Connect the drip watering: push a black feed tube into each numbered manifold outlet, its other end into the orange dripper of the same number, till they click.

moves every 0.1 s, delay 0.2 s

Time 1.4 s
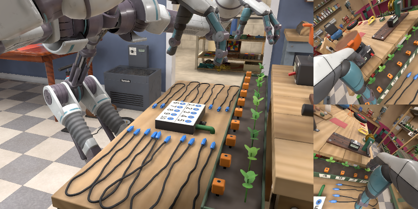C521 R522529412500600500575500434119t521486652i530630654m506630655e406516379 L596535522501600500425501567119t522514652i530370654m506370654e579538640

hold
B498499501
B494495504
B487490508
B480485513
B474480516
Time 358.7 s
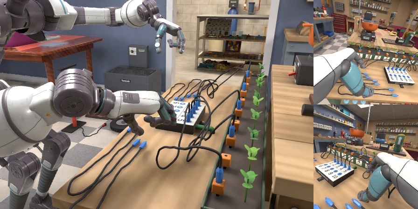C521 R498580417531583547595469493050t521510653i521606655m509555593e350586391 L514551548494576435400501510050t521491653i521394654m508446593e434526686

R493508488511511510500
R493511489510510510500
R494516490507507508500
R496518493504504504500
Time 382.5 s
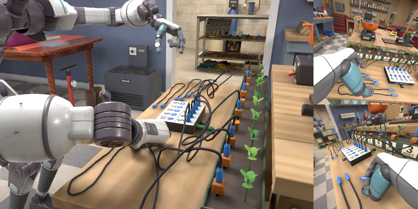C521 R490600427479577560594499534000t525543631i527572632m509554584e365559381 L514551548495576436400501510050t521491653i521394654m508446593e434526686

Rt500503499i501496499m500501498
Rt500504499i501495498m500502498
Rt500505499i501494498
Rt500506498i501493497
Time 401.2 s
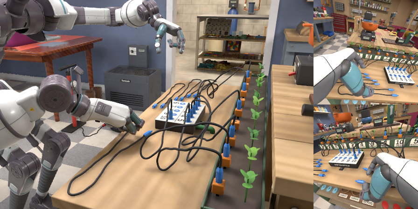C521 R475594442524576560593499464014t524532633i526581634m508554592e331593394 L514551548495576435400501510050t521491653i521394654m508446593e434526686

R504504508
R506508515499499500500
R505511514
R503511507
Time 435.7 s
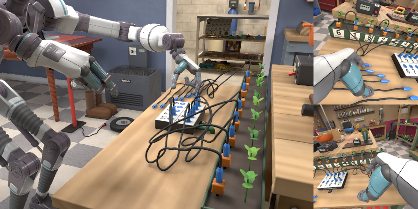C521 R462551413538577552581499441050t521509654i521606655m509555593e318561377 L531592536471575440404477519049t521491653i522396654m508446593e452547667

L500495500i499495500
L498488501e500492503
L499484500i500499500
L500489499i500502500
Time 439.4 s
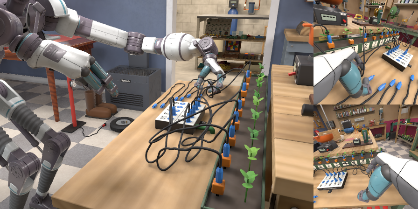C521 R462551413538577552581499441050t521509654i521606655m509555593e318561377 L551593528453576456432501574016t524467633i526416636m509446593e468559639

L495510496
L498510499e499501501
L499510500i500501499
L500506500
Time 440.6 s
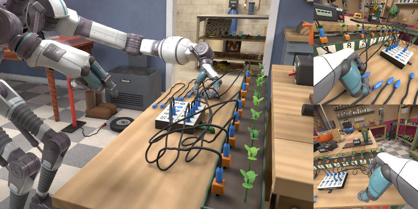C521 R462551413538577552581499441050t521509654i521606655m509555593e318561377 L547599525454577455432502573011t524464633i526419635m508446593e467562640

Lt500498500i501505500
Lt500498500i500505500
Lt500497500i500505500
Lt500496500i500505500
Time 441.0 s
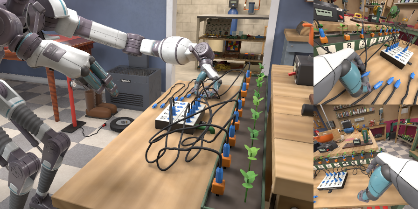C521 R462551413538577552581499441050t521509654i521606655m509555593e318561377 L547599525454577455432502573006t524462633i527425635m508446593e467562640

Lt500496500i501505500
Lt500498499i500502499
Lt500493497i501507497m500500497
Lt501489495i502510494m500501496
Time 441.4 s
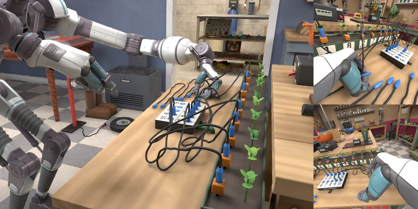C521 R462551413538577552581499441050t521509654i521606655m509555593e318561377 L547599525454577455432502573001t524459634i527430636m508446593e467562640

Lt501489495i502511494m500500496
L500500500m500500496
L500498500t501489495m500500496
L500495500i502511494m500500496
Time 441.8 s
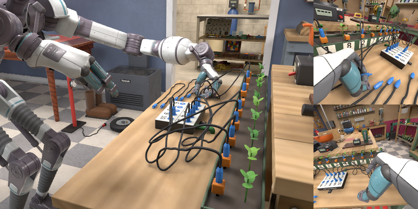C521 R462551413538577552581499441050t521509654i521606655m509555593e318561377 L547599525454577455432501573000t524457633i527431636m508446589e467562640

L500491500t501492497i501508496m500500496
L500489500t501495498i501506497m500500496
L500489500m500500496
L500489500m500500496
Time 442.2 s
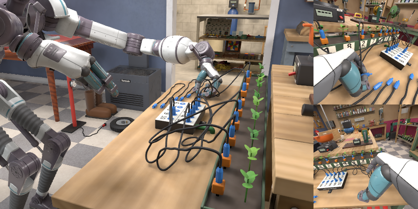C521 R462551413538577552581499441050t521509654i521606655m509555593e318561377 L547597525453576455432501573000t524457633i527431636m508446584e467561640

L500489501m500499497
L500493501
hold
L500500499
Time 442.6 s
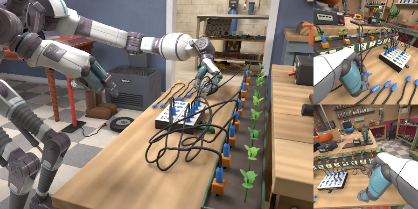C521 R462551413538577552581499441050t521509654i521606655m509555593e318561377 L547592525453576455432501573000t524457633i527431636m508445579e467559640

hold
hold
hold
L502486500t501494498i501507497
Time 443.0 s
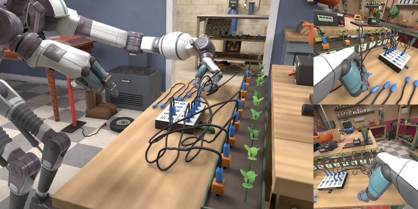C521 R462551413538577552581499441050t521509654i521606655m509555593e318561377 L547592525453576455432501573000t524457633i527431636m508445579e467559640

L504472499500500499500
L508466496502502494500t501493497i501508496e508483497
L511469494503504489500t501492497e510482494
L513475493504506486500
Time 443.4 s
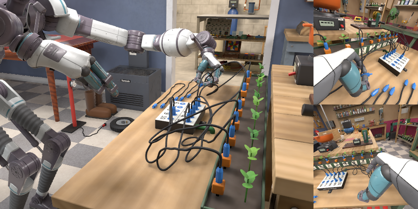C521 R462551413538577552581499441050t521509654i521606655m509555593e318561377 L548584525454577456432502573000t524457633i527431636m508445579e468557640

L513482493504507484500
L513486493504507483500
L512487493504506483500
L511490493505506484500
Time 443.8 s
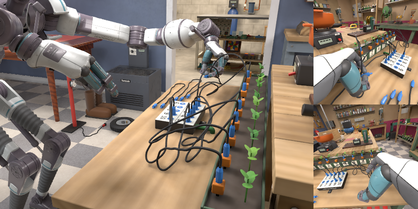C521 R462551413538577552581499441050t521509654i521606655m509555593e318561377 L554575522469588464440511579000t524457633i527431636m508445579e472551637

L510491493505507484500
L510492493504507483500
L509494493504507483500
L509494493504506483500e503494498
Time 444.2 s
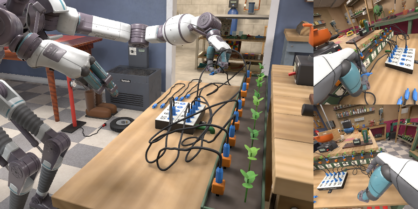C521 R462551413538577552581499441050t521509654i521606655m509555593e318561377 L560571519488595472452519586000t524457633i527431636m508445579e475548633

L509494493504506483500
L508495494504507483500
L507496494504507484500
L507496494504506484500
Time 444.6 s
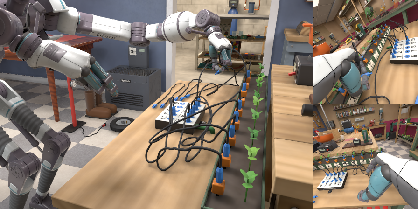C521 R462551413538577552581499441050t521509654i521606655m509555593e318561377 L565568517510597478466524591000t524457633i527431636m508445579e476546632

L507495493505506483500
L507495493505507483500
L507496494504507483500
L507497494504507483500
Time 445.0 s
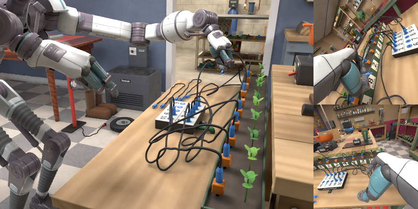C521 R462551413538577552581499441050t521509654i521606655m509555593e318561377 L569566514532593482482525595000t524457633i527431636m508445579e476546631

L507497494504507483500
L507497494504506484500e500499501
L507499494504506484500e499499502
L507499494504507483500
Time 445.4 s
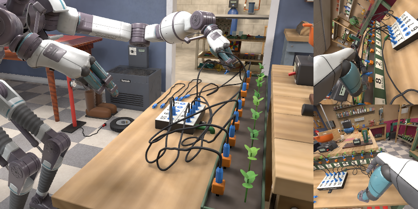C521 R462551413538577552581499441050t521509654i521606655m509555593e318561377 L573564511552583483497521598000t524457633i527431636m508445579e476547631

L508500494504507483500
L509501493504506483500
L511502493505506483500
L513503493505507484500
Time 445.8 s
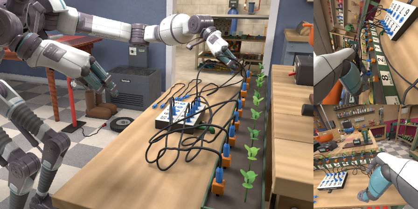C521 R462551413538577552581499441050t521509654i521606655m509555593e318561377 L577563509570569482511514598000t524457633i527431636m508445579e476547631

L515504493504506485500
L519508493502504490500
L522511493
L515508495500500499500
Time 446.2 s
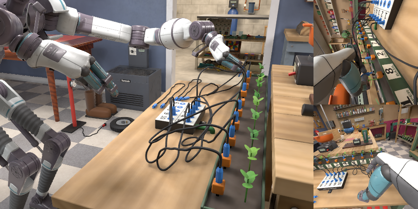C521 R462551413538577552581499441050t521509654i521606655m509555593e318561377 L584564506582553479522504597000t524457633i527431636m508445579e476550629

Li502508496
L500499501
hold
hold
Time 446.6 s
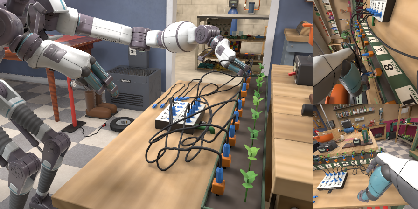C521 R462551413538577552581499441050t521509654i521606655m509555593e318561377 L589567504583552478523504597000t524457633i528431636m508445579e477551624

hold
L499501500499501495500
L498502500499501491500
L498504500498501489500
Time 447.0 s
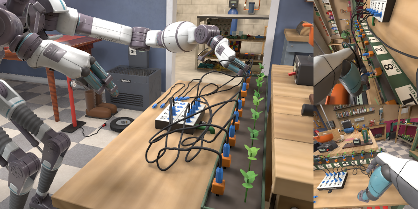C521 R462551413538577552581499441050t521509654i521606655m509555593e318561377 L589567504583551478523504597000t524457633i528431636m508445579e477551624

L498503499498502489500
L498504500498502489500
L499503500498501489500e495506507
L499502500
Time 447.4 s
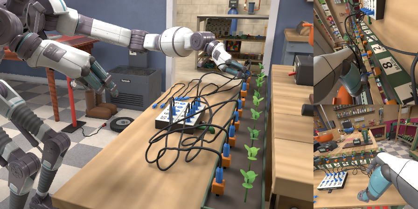C521 R462551413538577552581499441050t521509654i521606655m509555593e318561377 L588567504589537475526502597000t524457633i528431636m508445579e475555627

hold
hold
hold
hold
hold
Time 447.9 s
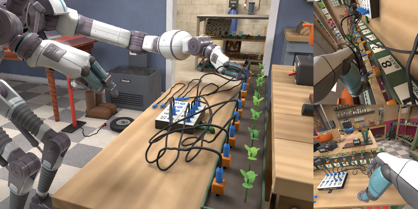C521 R462551413538577552581499441050t521509654i521606655m509555593e318561377 L588568504592530474526502596000t524457633i528431636m508445579e474557629

hold
L500499499
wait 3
L500502500499500501500
L500504500498500501500
L500505500499500501500
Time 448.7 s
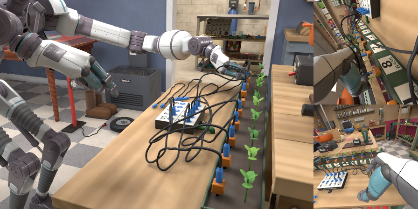C521 R462551413538577552581499441050t521509654i521606655m509555593e318561377 L588567503592530474526502596000t524457633i528431636m508445579e474557629

L500504500
L500503500
L500503500
L500503501
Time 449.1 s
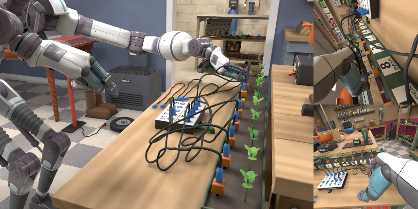C521 R462551413538577552581499441050t521509654i521606655m509555593e318561377 L588569503591531474526504596000t524457633i528431636m508445579e473557629

hold
L500502500t502491496i501509495
Lt501490495i501510494
Lt502487494i502513492
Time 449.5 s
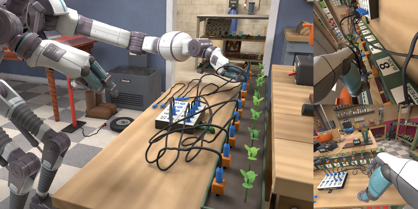C521 R462551413538577552581499441050t521509654i521606655m509555593e318561377 L588570504591531474526504596000t524457633i528431636m508445579e473558629

Lt503481490i504518488
L501502500499500501500t504478488i505521486
L501503500
L500504500498500501500
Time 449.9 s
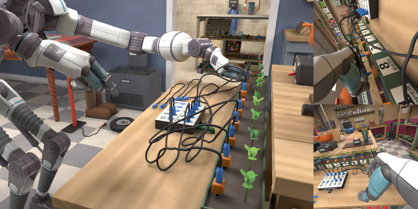C521 R462551413538577552581499441050t521509654i521606655m509555593e318561377 L588570504591531474526504596000t523457633i527431636m508445579e473558629

L500505500497500502500
L501507500496500503500
hold
hold
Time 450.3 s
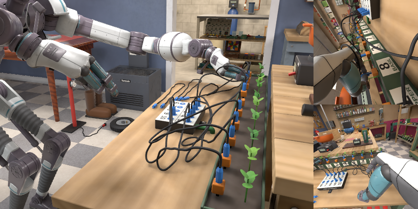C521 R462551413538577552581499441050t521509654i521606655m509555593e318561377 L588570504591532473526507596000t523457633i527431636m508445579e473558629

L500506498500500501500
hold
hold
L500508499499500502500t505475485i506524483
L500510499497500504500t505471482i506527479
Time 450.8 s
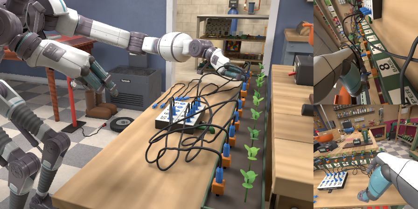C521 R462551413538577552581499441050t521509654i521606655m509555593e318561377 L588570504590533472526510596000t523457633i527431636m508445579e473558629

L500512499495500504500t506470482i507528479
L500511499495500504500i507528478
L500513499496500504500t507470481i507529478
L500514499496500504500
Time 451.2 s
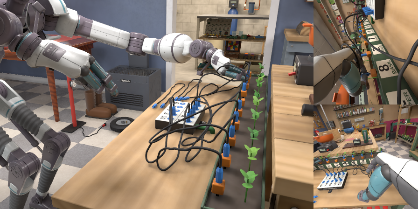C521 R462551413538577552581499441050t521509654i521606655m509555593e318561377 L588571504589535470525516595000t522456633i527431637m508445579e473559629

L500514499496500505500
L500516499496500505500
hold
hold
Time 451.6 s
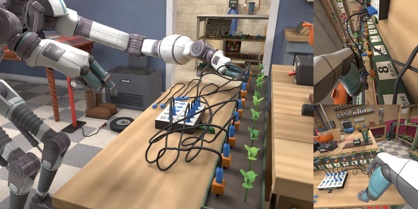C521 R462551413539576552581499441050t521509654i521606655m509555593e318561377 L588572504587538468524524594000t520455633i527431637m508445579e472561629

hold
L499515496500501501500
L498516495499501502500
L498516494
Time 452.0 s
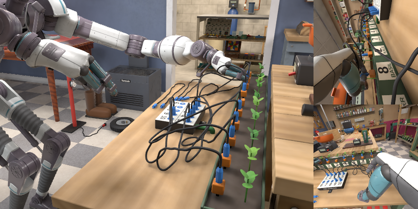C521 R462551413539576552581499441050t521509654i521606655m509555593e318561377 L588572505586538467524526594000t519455633i527431637m508445579e472562629

L498516494500500501500t510470481i507530476
hold
L498516495
hold
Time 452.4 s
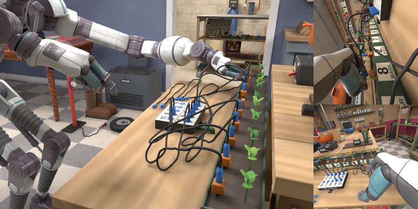C521 R462551413538577552581499441050t521509654i521606655m509555593e318561377 L588573504586538467524527593000t517455633i527431637m508445579e471563628

hold
L499505498t512470482i507530477
L500500500t510480495i503521492m500500503e501496503
L500499501t503506513i497492512m500500507
Lt502527518i494465516m500503510
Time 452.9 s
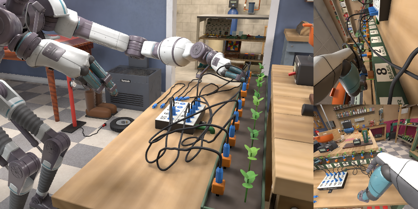C521 R462551413538577552581499441050t521509654i521606655m509555593e318561377 L588574504586539467524527593000t517455633i527431638m508445579e471563628

L504502500t503536515i494462513m500501510
L503501499t503530507i496464504m500500507
L498497501t502513501i498479499
L494494502t500503500i499490499
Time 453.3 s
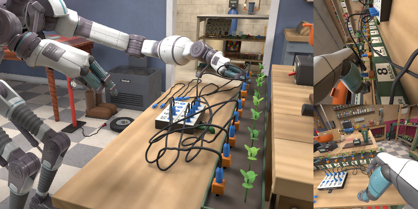C521 R462551413538577552581499441050t521509654i521606655m509555593e318561376 L588573504586539467524527593033t520478652i522402654m508447589e471562629

L491494504i500505500
L489495505t500499500i501510501
L486494505
L485493505i501505500
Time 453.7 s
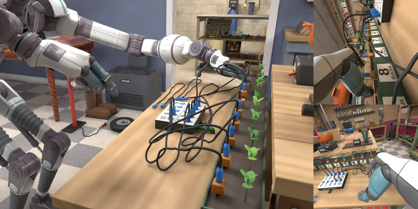C521 R462551413538577552581499441050t521509654i521606655m509555593e318561377 L586572505586539467524527593055t521491653i520385654m508446593e471561631

L485492505
L485493506
L485493505
L485494505e494496513
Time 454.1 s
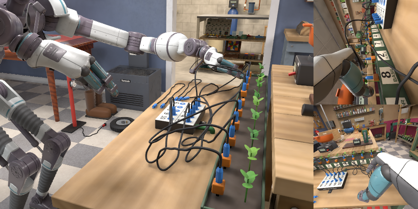C521 R462551413538576552581499441050t521509654i521606655m509555593e318561377 L580569508586539467524527593049t522490653i522395655m508446593e469559638

L485493506
L485492506i500499500
L485493505
L486494504i499499500
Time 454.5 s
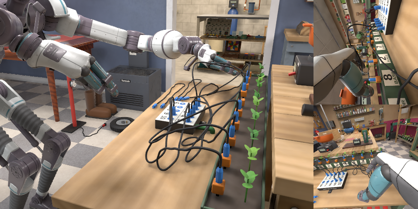C521 R462551413538576552581499441050t521509654i521606655m509555593e318561377 L574566510586539467524527593049t522490653i522395655m508446593e466558643

L491496503i499499500
hold
Li500499500
hold
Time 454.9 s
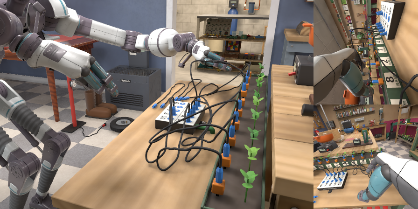C521 R462551413538576552581499441050t521509654i521606655m509555593e318561377 L568563512586539467524527593050t522490653i521394655m508446593e464558647

hold
L498500499498498502500
L497500500497496503500
L497500500497495503500
L497500499496495503500
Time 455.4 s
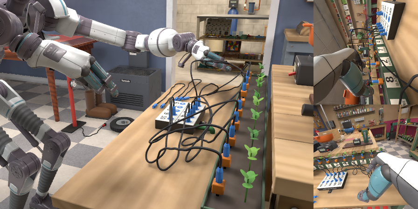C521 R462551413538577552581499441050t521509654i521606655m509555593e318561377 L568563512586540467523528593050t522490653i521394655m508446593e464559647

L495500498494492505500
L494500498492489507500
L493500498491487508500
L493500498491486509500i501499500
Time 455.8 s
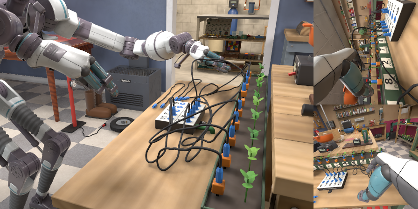C521 R462551413538577552581499441050t521509654i521606655m509555593e318561377 L566563512586543472513535593050t522490653i521394655m508446593e461569643

L493500498491485509500
L493499497491485509500
L493499496491486508500
L493499496490486508500i500501500
